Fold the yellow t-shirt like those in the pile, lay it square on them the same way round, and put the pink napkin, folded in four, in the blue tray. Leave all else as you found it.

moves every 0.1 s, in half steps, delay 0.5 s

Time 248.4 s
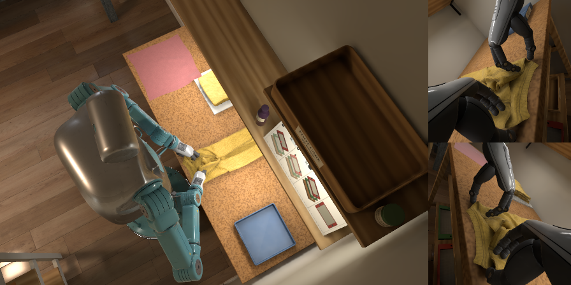C573 R482920333502600505534495594023t516532622i521567624m504573624e476851238 L468920365505600499403505525037t515478625i521427626m504425625e389871421

Rt499492502i501503501m500499501 Lt501485496i499511497m500507499
Rm500498501 Lt501484494i500511497m500508498
Lt501489496
Rt500501500i500498500m500496500 Lt501488495i500510497m500506498
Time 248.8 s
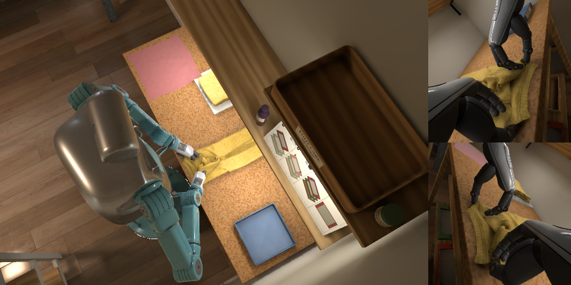C573 R482920333502600505534495594011t516539621i521562624m504567624e476851238 L468920365505600499403505525028t516472623i521432625m504427625e389871421

Rt501505499m500499499 Lt501489496m500504500
Rt502514496i499492498m500496498 Lt501490496i499510497
Rt502520493i499488496m501494497 Lt500493498i500508498
R500502500t502522492i499486495m501493498 Lt501489497i500511497m500503500
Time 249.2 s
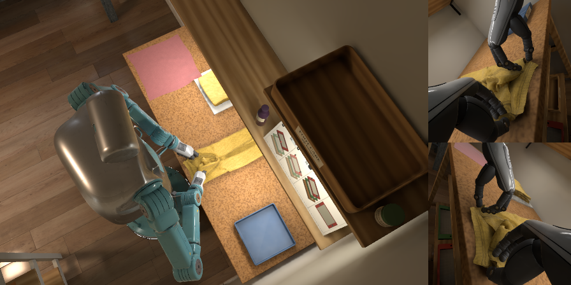C573 R482920333502600505534495594020t515530624i521565625m504567625e476851238 L468920365505600499403505525004t517458620i520442623m504434624e389871421

Rt502517493i500489495m500494498
Ri500488496m500495499 L500502498t501484494i499514495m500505499
Rt502516493m500495499 Lt501483492i498516494m500506498
Rt502517492i499487495m500494498 Lt501482491i498517493m500506498
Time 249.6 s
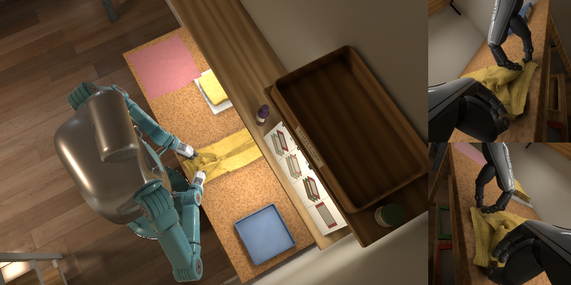C573 R482920333502600505534495594014t516534623i521562625m504564624e476851238 L468920365505600499403505525001t517457620i521442623m504439623e389871421

R500502502t501518492i499486494m500494498 L500502500t502481491
Rm500493498 Lt502481491i500518493m501505498
Ri499485494
Rt502519492 Lm501505498
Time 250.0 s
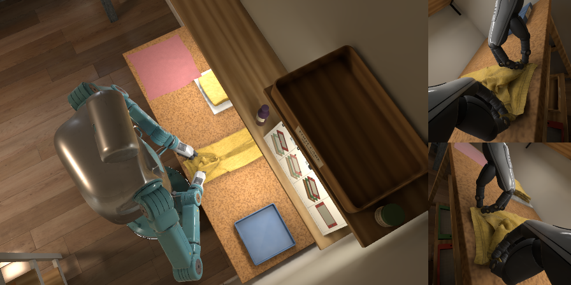C573 R482920333502600505534495594001t517543621i521558624m504560623e476852239 L468920365505600499403505525001t517457622i522442625m504440623e389871421

Lt502480490m500506498
Rm501493497
Rt502520491i499484494
Li500518493
hold
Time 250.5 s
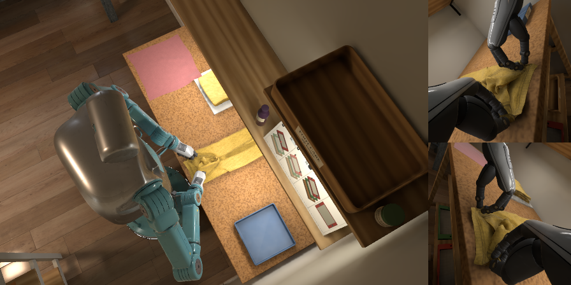C573 R482920334502600505534495594001t517543621i521558624m504559624e476852239 L468920364505600499403505525000t516457622i520442625m505442623e389871421

Ri498483493m500492497 Lt502479490
Li498518492
R500500500i499483493 L500502500m500506498
R504494501t502521490 L504496501
R509488504 L507488504i497518492
R515478507m500492497 L513478507500498498500t501478490
R519470508500502498500 L516472510
R521466509 L518468510498498500500i497519492
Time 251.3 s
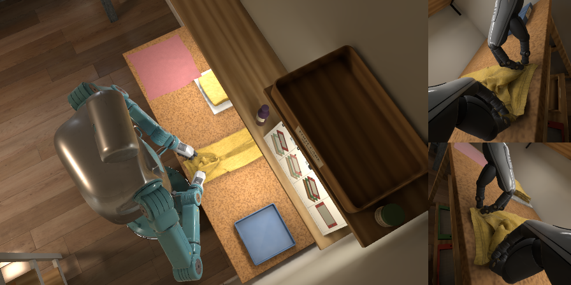C573 R482920334502600505534495594000t516543622i520558625m505558624e476852239 L469920365505600499403505525000t517457622i523443625m504443623e389871421

R522464511502504500500i498483493 L522464511498498500500
R524464513502504500500 L524462511500496498500e525490510
R526462512t502522490 L524462511500496498500m501505498
R532458513502504498500t502522490 L528458514500496498500
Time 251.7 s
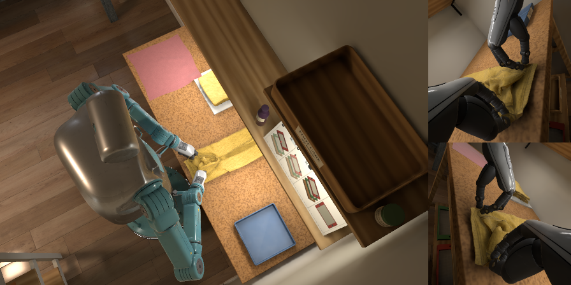C573 R484917335502600505534495594000t517542622i522557625m505558624e478851239 L470917365505600499403506524000t517457622i523443625m504444624e390871422

R537456516502506498500 L535456518500496498500
R541452519502506498500i499482492m500492496 L541452519498494498500m500506497
R545450520502506498500 L545450520499492496500
R547452521504506499500 L544452522499492496500
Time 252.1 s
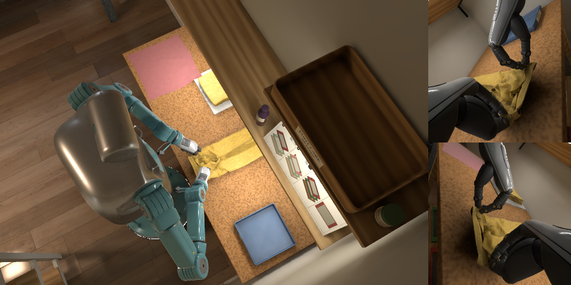C573 R488910337502600506537494593000t517542622i521557625m504557625e481850240 L474910368506600499403507522000t516457622i519442625m504444624e394869423

R544456522504506499500 L544456522501494496500
R544462522502506498500 L543462520500494498500t503478489
R545468520502506498500 L543468520500494498500
R547472521502506498500 L545472520499494496500
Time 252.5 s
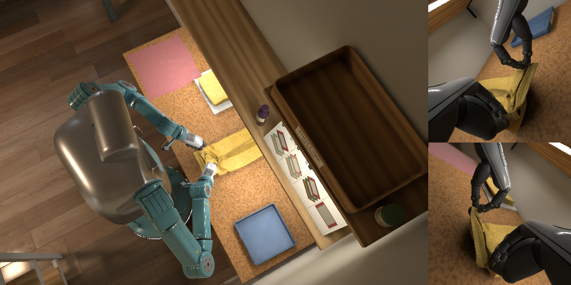C573 R496900340503600507540492591000t516542622i520558625m504558625e487848242 L481901371508600498402508519000t515457622i519442625m504444624e400867425

R547474521503506497500 L545472520499494496500
R544474522503506497500 L543474520
R541478519502506498500 L539478519500496498500
R533482516502504498500 L531482515501496496500
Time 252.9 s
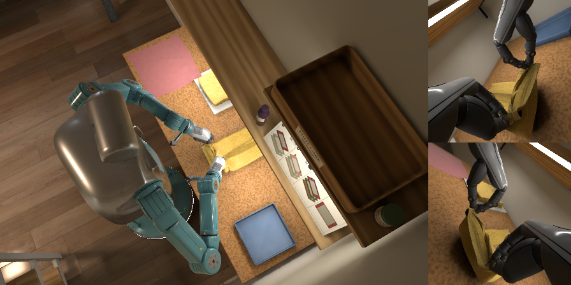C573 R505891345504599509544490589000t516543622i519558625m504558625e493847245 L491891376511599499402511514000t515457622i519442625m504445624e407864425

R524486511502504498500 L524486511500496498500e518488504
R513490507 L515492507
hold
R502500500
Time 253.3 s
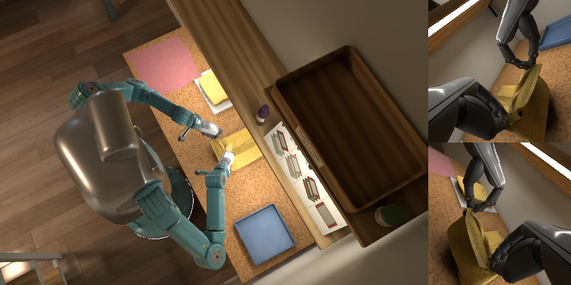C573 R515885349506599511547487587000t516543622i519558625m504558625e497848250 L500885380512599499401513510000t515457622i519442625m504445624e414861425

hold
hold
hold
hold
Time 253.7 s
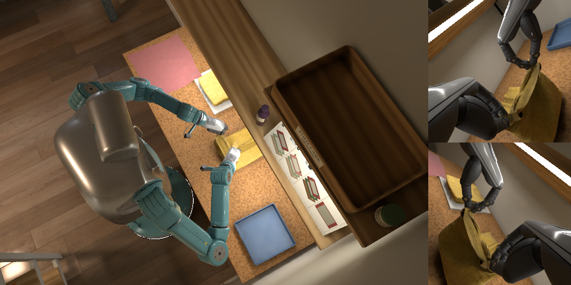C573 R521882352507599512550486586000t516543622i519558625m504558625e499849253 L505882382514599499401514508000t515457622i519442625m504445624e418858426

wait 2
L500498500
R500498500
Re511502498 Le505510503
Re516510500 Le511520505
Re518518502 Le515526505
Re518522504 L502496500e517526506
Re518526504 Le519528506
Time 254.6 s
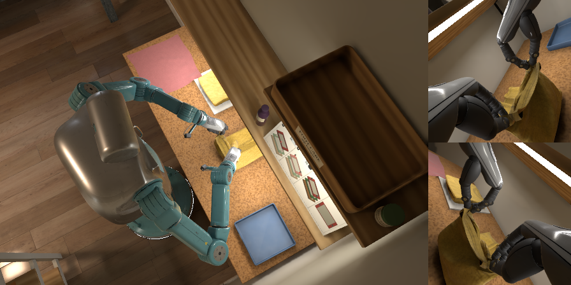C573 R521882352507599512550486586000t516543622i519558625m504558625e499849253 L505882382514599499401514508000t515457622i519442625m504445624e418859425

Re517526506 L500498500e521528507
Re517524506 L500500500e519526506
R500500500e515520505 L500500500e515522505
Re509514504 L500502500e512516503
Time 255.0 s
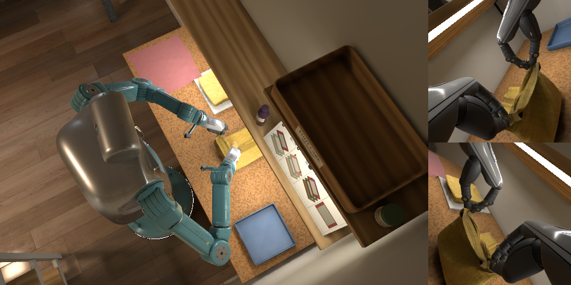C573 R521882352507599512550486586000t516543622i519558625m504558625e502851253 L506883382514599499401514508000t515457622i519442625m504445624e419862426

Le506510501
hold
hold
R500502500
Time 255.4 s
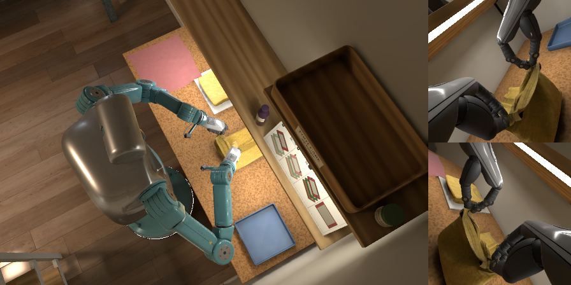C573 R521882352507599512550486586000t516543622i519558625m504558625e505856254 L506882382514599499401514508000t515457622i519442625m504445624e423868428

hold
hold
R509506504 L509506504500498500500
R519512508500502502500 L519512508500496500500
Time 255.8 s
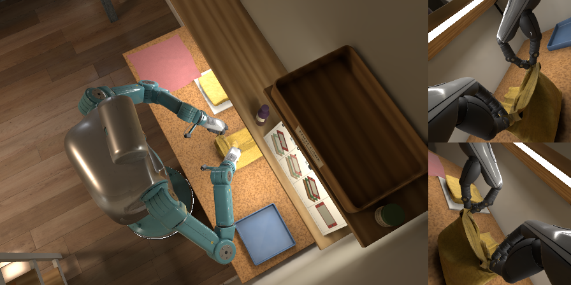C573 R521882352507599512550486586000t516543622i519558625m504558625e507858255 L506882382514599499401514508000t515457622i519442625m504445624e425870428

R530518515500504502500 L530518515500496500500
R537522518500506500500 L537520518500494500500
R542526522500506498500 L542524522498494498500
R545528520500506500500 L545526520498494498500
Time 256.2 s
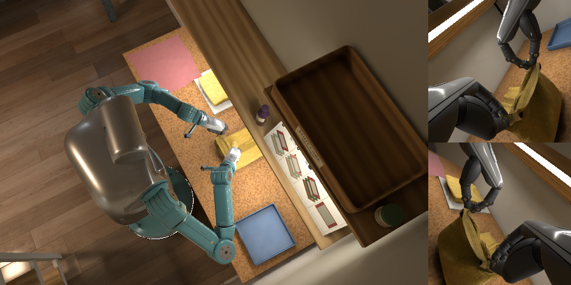C573 R521882352507599512550486586000t516543622i519558625m504558625e506858255 L506883382514599499401514508000t515457622i519442625m504445624e425870428

R545528520500506500500 L545528520500494500500
R544528522500504500500 L545528520500494500500
R542532522498504502500 L542532522500494502500
R542534522495504503500 L541534519501496504500
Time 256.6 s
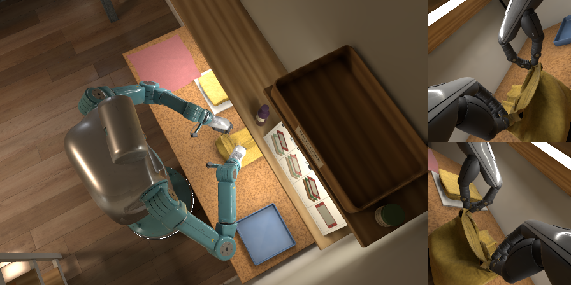C573 R528886355507599512552486584000t515543622i519558625m504558625e507860258 L512886386514599500401514504000t515457622i519442625m504445624e427870427

R542538522493504505500 L543536520500498508500
R543540520491504504500 L543538520500498510500
R541538519490504506500 L541538519500496510500
R537534518490502506500 L537536516500496510500e536468485
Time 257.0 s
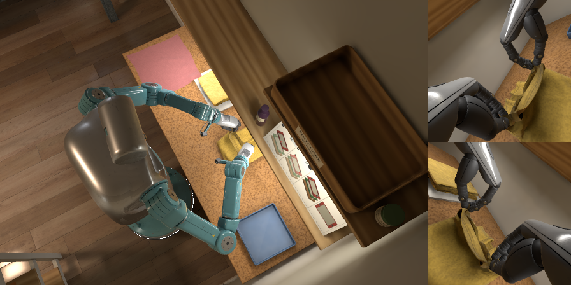C573 R537893360507599511555487582000t515543622i519558625m504558625e508864264 L522892390513599500401513500000t515457622i519442625m504445624e429869424

R531530517492502507500 L532530513500496510500e534462493
R526528514493504505500 L526526512500498510500e532462493
R524526511493504505500 L522526511500498508500e529464488
R522524511493502505500 L522524511500496508500e531464482
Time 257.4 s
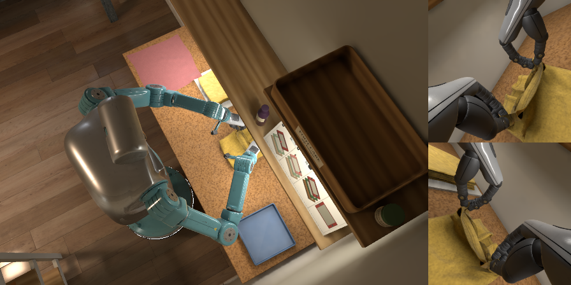C573 R546901364503600505558494581000t515543622i519558625m504558625e509866272 L530900394507600500400507498000t515457622i519442625m504445624e435866421

R520524511493502505500 L523522509500496508500e530468474
R518520510493502503500 L519520508500498508500e527472469
R515516507495502503500 L515516507499498506500e523476470
R511512505 L511512507499498504500e518480473
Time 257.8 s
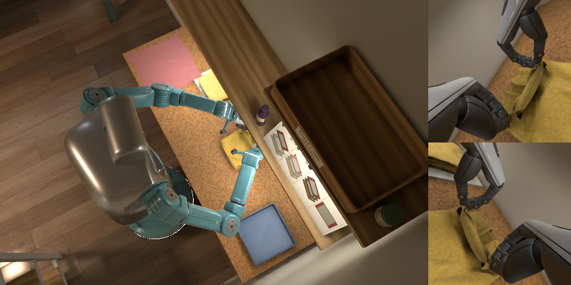C573 R552907367499600499560502580000t515542622i519558625m504557625e511867280 L537907397499600500400499496000t515457622i519442625m504445624e442859418

R505508503498502502500 Le510488484
L502502500
hold
hold
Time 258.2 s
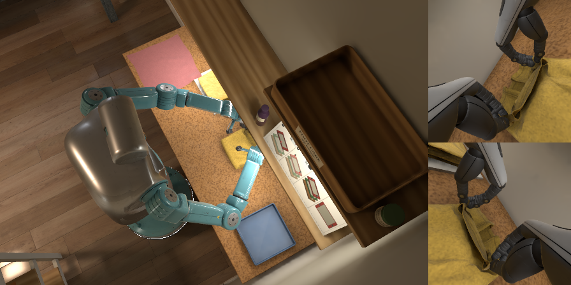C573 R556912369495600494561508579000t515542622i519558625m504557625e513867287 L540911399493600499400493494000t515457622i519442625m504445624e449852413

hold
hold
R502500500t502520491i501484493m501493497 L502500500t503479490
R502500502502500498500t502516494i501486495m501494498 L502500500500500498500t502489495i501512495m501502499
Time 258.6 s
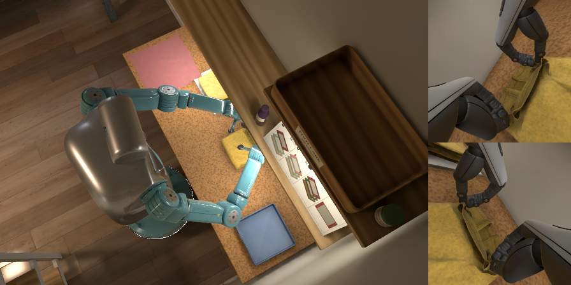C573 R557913370494600493561509578000t515542622i519558625m504557624e513866290 L542912400492600499401492493000t515457622i519442625m504445624e451849409

R503500505t501511496i501490496m500496498 L504500499501500496500t500502501i502503499m501498501
R503500505503500497500t499500500i500497499m500500499 L504500499501500496500t500509502i502498500m500496502e501494506
R503500507505500497500t499490501i500504500m500504500 L506500499501500496500t499513502i501495500m500493501e503492505
R503500505505500497500t499491501i500502500m500502500 L508500502501500494500t499510501i500496500m500496500e503494505
R505500505505500497500t499486502i500508501m500507501 L508500500499500494500t500508500i500494500m500494500e502498502
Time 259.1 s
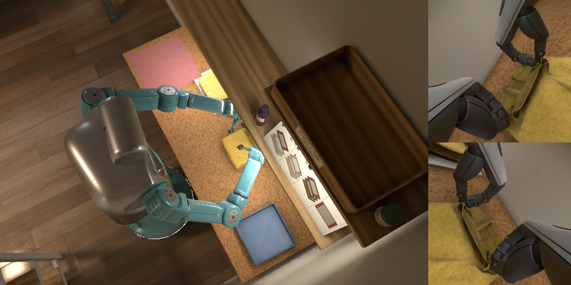C573 R557913370494600493561509578000t516542623i520558625m504558625e513866290 L542913400492600499401492493000t515457622i519442625m504445624e451849409

R505500507505500495500t500494501i500503501m500502501 L508500500499500494500t500502500i500498500m500498500e502498502
R505502507505500495500t500493500i500507500m500506500 L508500500499500494500t500505500i500494500m500495500e502498502
R505500507505500495500t500499500i500501500m500501500 L508500502501500494500t500502500i500497500m500498500e500498502
R505500507505500497500t500495500i500506500m500506500 L510500502502500492500t500506500i500494500m500494500e500500502
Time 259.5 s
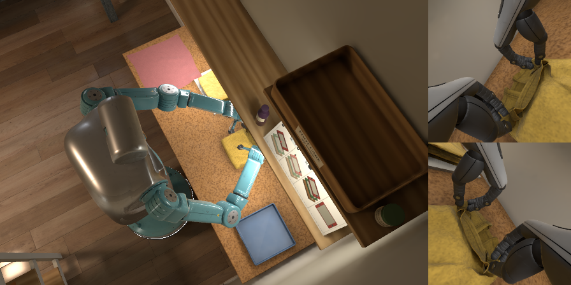C573 R558913371496600496562506579006t516538623i521558625m504560625e513867289 L543913400495600500400495493011t515466624i521440625m504439625e451848410

R507500508507500495500t500499500i500502500m500502500 L510500500500500492500t500502500i500498500m500498500
R511500507510500494500t500496500i500504500m500505500 L514500503501500488500t500504500i500497500m500496500
R515500507512498490500t500499500i500501500m500501500 L515500505501502486500i500498500
R516500510513498489500t500497500i500502500m500502500 L517500506500502484500
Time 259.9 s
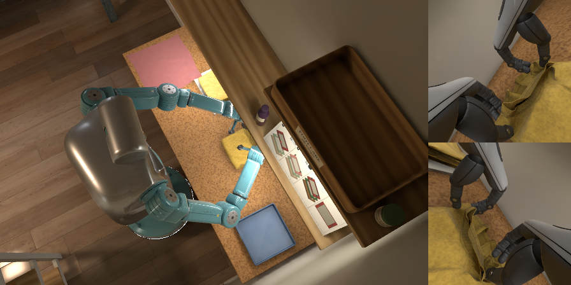C573 R559913373499600499562501579021t515528624i521565626m504565625e512868289 L545913400500600500400500493021t515472624i521435625m504435625e451848410

R518502512515500487500i500502500m500501500 L521500509500502482500
R520502513517500487500 L521502509500500480500
R518502512515498489500m500501500 L521502509502500480500i500499500m500499500
R514500509512498490500 L517502508502502484500
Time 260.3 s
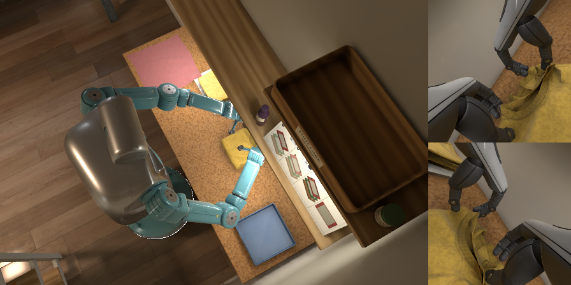C573 R561913375503600505561494579028t515525624i521568626m504569625e511868289 L548913400507600501400507493029t515475624i521431625m504431625e451848411

R511498507510500492500t500498500i500501500m500502500 L511498505501502488500t500502500i500498500m500498500
R506490499 L501488504m500499500
R500478492i500502500m500502500 L492478507t500503500i500498500m500498500
R496466483498498502500t500498500 L486466509e484492552
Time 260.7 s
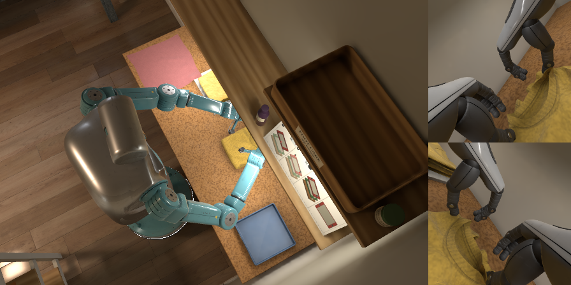C573 R565913377512598516560480578032t515523624i521571626m504570625e510870288 L552913402520598501402520494032t515477624i521430625m504430625e450850411

R493458478i500502500m500502500 L480458508500500502500i500498500m500498500e485480558
R495452478498500502500t501498500 L475454509499500504500e483478558
R494454480t501498500i500502500m500502500 L475456509499500504500t501502500i500498500m500498500e485482550
R496462483497500503500 L480462508
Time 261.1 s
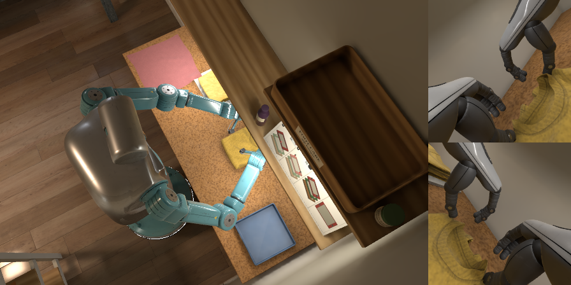C573 R567912378516596521558473577035t515522624i521571626m504572625e509871287 L554911403527596501404527495035t515478624i521428625m504428625e449851412

R495472487 L487470505500500502500
R498484491t500499500 L493482503500500502500t500501500
R498494498
hold
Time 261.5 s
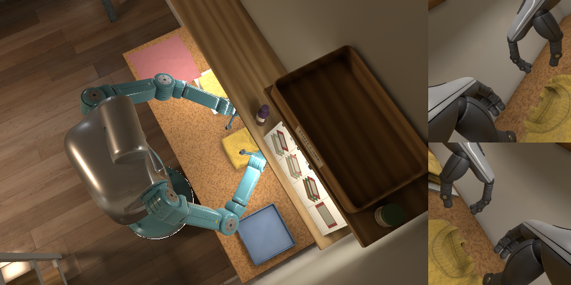C573 R566903374515597520558475577039t515520624i521574626m504574625e511868282 L550902405526597501404526495039t515480624i521426625m504426625e446848423

hold
R498502500498494498500t500499500i500501500m500501500 L498502498502506500500t500501500m500499500
R497506497497488497500t500498500i500502500m500502500 L497506497506512501500t500502500i500499500
R495508497495482495500 L495508497508520502500m500499500
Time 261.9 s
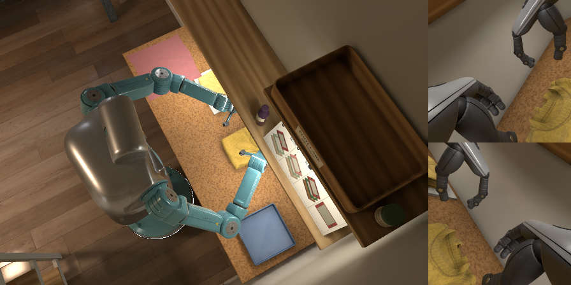C573 R565898371514597519558476578041t515519624i521575626m504575625e512866279 L547897406525597501403525495041t515481624i522425625m504425625e444846429

R493510496493476494500t500498500m500502500 L493510494508524502500i500498500m500498500
R491512496493472494500 L493512492510528502500
R489514495492470492500t500498500i500501500 L492514492512530503500t500502500i500498500
R491514496492468492500m500501500 L492514492512532503500
R489514495492466492500i500502500m500501500 L490516492511534505500m500499500
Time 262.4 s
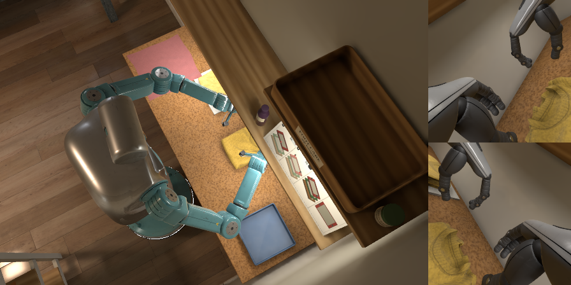C573 R565898371514597518555477580042t515518624i521576626m504576626e512865279 L547898406524597502403524499042t515482624i522425625m504424625e444846429

R489516495492466492500t500499500 L492516492512534503500
R489518495492466492500t500498500i500502500m500502500 L492516490512532503500t500502500i500498500m500498500
R489518495491470494500 L492518490512530503500
R490516498493474494500i500502500 L492518492510528502500m500498500
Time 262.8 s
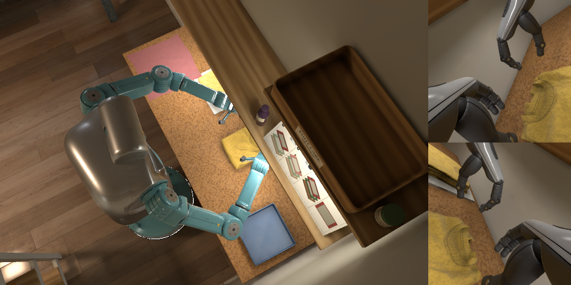C573 R563900370516597516537479590046t515516624i521577626m504578626e514863277 L545900404523597504405522520046t515483624i522423625m504422625e444844430

R490518498495480495500 L493518494508522502500
R492520498495484497500 L495518495506516501500
R494522499 L495522495
R498526500498496500500 L499526496502504500500
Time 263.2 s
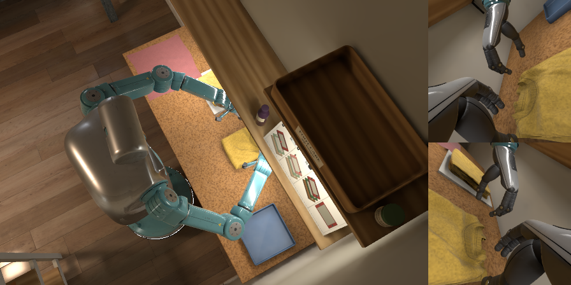C573 R560904369518597514512483598049t515515624i521579626m504579626e516860277 L543903403522597507412517544048t515485624i522422625m504421625e445843429

R498532502 L500530498
R498532502 L500532498
R498530502 L500532498
R498530500 L498530498
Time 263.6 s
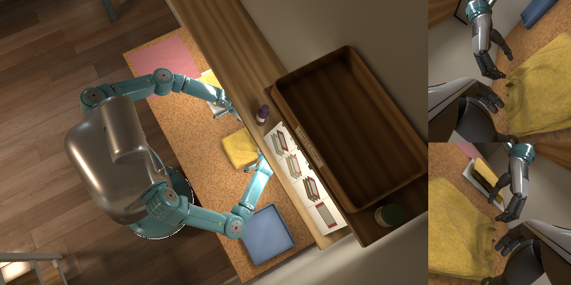C573 R559908369520597513496488599051t515514624i521580626m504580626e516860278 L542907401522597509420513559051t515486624i522420625m504420625e445845427

R498526502 L500526498
R498520502 L500520498
hold
R500504498
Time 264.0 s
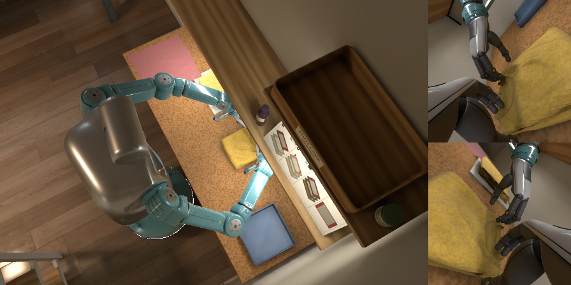C573 R558914369519597512494488599051t515514624i521580626m504580626e515862279 L542913401522597509421512560051t515486624i522420625m504419625e446849423

Li499499500
L500502500
Rt500499500i500500499
hold
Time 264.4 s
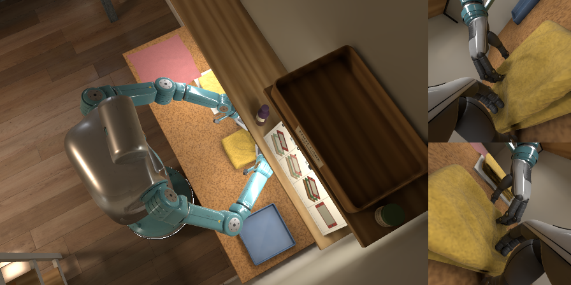C573 R558919369519597513495488599051t515514624i521580626m504580626e514864280 L542919400522597509421513560051t515486624i522420625m504419625e446852419

R500502500
hold
Li501500500
hold
Rt501498501i500499501
hold
Rt500501500i500497500m500498499 Lt500498500i500502500m500503500
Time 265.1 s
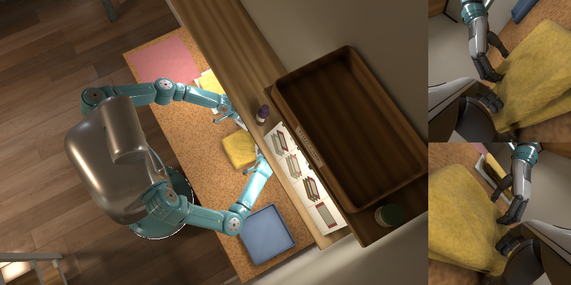C573 R558919369520597512495488599051t515514624i521581625m504580626e514864280 L542919400523597509421513560052t515486624i521420625m504419625e446852419

Rt500504500 Lt500496500i500503500m500502500
Rt501510498i500495499m500496499 Lt500498500i500502500m500502500
Rt501515497i500492499m500495499 Lt500495500i500503500m500501500
Rt501516497i500490499m500494499 Lt501490499i500507499m500504499
R500502500t500511498i500491499m500495499 L500502498t500501500i500501500m500501500
Rt500505500m500496500 Lt500494499i500506499m500504499
Rt500499501i500496500 Lt499503501i500501501m500501501
R502502500t500497501i500498500m500498501 Lt500499500i500502500m500502500
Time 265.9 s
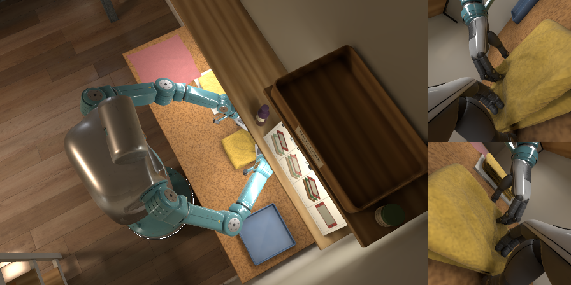C573 R558919369520597512495489599043t515519624i521577625m504577625e514864280 L542919400523597509421513560048t515484624i521421625m504421625e446852419

Rt500496501 L500502500t500499500i500502500
R500504500 Lt501488498i500508499m500504499
Rt500497501i500499500 Lt501481496i500513498m500506499
Lt500502500i500500501m500500501
R500502500500500500500t500497501i500500501 Lt500500501i500503499m500502500
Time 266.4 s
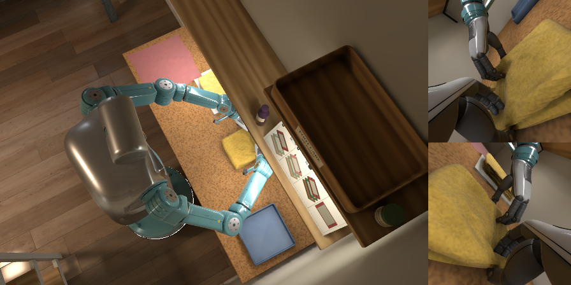C573 R557919369519597513495488599026t516530623i521571625m504571624e514864280 L542919400523597509421513560040t515480624i521424625m504425625e446852419

Rt499500500i500499500m500499500 Lt500497500i500506499m500504500
Rt500505499i500496500m500498500 L502504500m500505499
R502504500t500508498i500495499m500497499 Lt501490498i500508499m500505499
Rt501514497i500490498m500495499 Lt501489497i500511498m500505499
R500504500t502517495i500487497m500493498 Lt500493498i500508498
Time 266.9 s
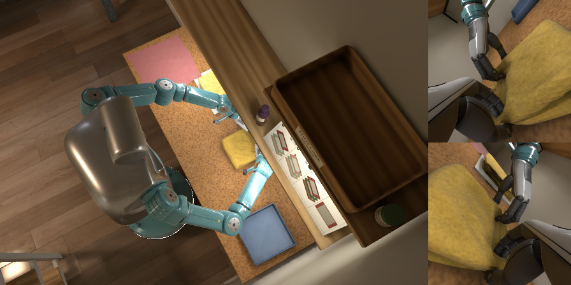C573 R557919369519597513495488599029t516526624i521571625m504570625e514864281 L542919400523597509421513560022t516467622i521430625m504429625e446852418

Rt502516494i499485496m500493498 L500504502t500494498i500508498m500504499
Rt501515495i499486496m500493498 Lt500496499i500507498m500503499
R500506498t501509497i499489497 L500506502t500498500i500505499m500502500
Rt501509497i500488496m501495499 Lt500497499i500507499m500503500
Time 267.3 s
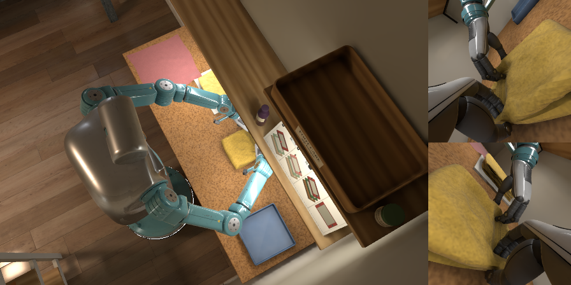C573 R557919370519597513495488599025t515529623i521570625m504569625e514864281 L542919399523597509421513560017t516465622i521432625m504433624e447852418

R502506498t501511496i500486496m501494499 Lt501491496i499511497m500505499
Rt501513495i500485496m501493499 Lt502487495i499513496m500506498
Rt501514494i500484495m500493498 L500506502t502485494i499514495m500507498
R500508498t502515493i499483494m500492497 Li500514495
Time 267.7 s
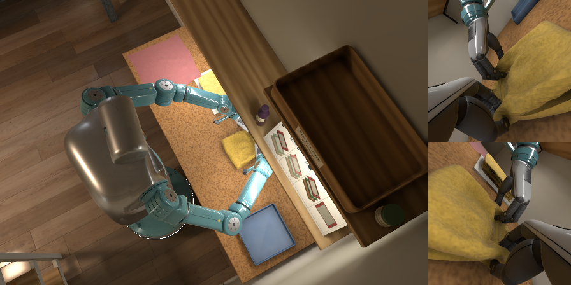C573 R557919370519597513495487599005t516542619i520563624m504563623e514864281 L542919399523597509421513560006t516458620i521437624m504436624e447852418

Rt502516493i499483494m500491497 Lt502485493i500515495m501507498
L500508502t502484493i499516495
Lm500508497
R500510498t502517493i499483494 Lm500508497
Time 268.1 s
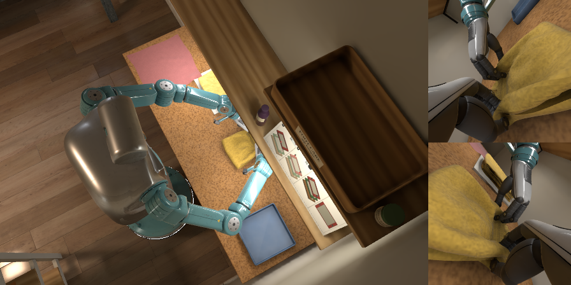C573 R557919370519597514495487599004t516543620i521562624m505561624e514865281 L542919399523597509421513560003t516457620i521438624m504438624e447852417

Rm500491497 Lt502483492i500516494m500508497
Rt502518492 Lt503482492
Ri500482493
Rt502519492m501491496 Li499517494m500508497
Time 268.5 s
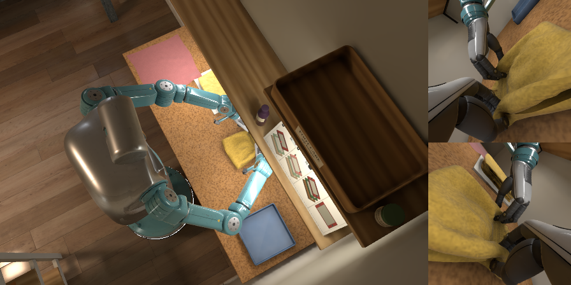C573 R557919370519597514495487599003t516542621i521561625m504560624e514865281 L543919399523597509421513560002t516456621i521439624m505439624e447852417

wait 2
Rt502519491i500481493m500490496 Lt503481491m501509496
Li500517493
hold
Rt502520491
L499508504
